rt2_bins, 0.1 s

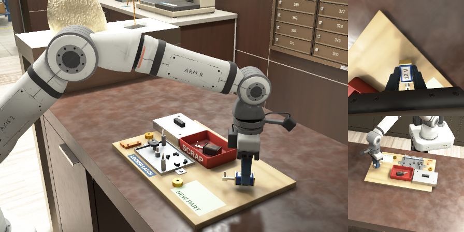R 472 -504 51, 0 0 -100, -89 -45 0, 25. Camera -272 -832 560, 74 53 -40, 57 -82 -2

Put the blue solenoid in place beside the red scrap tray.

0 129 143 134 128 128 112 255
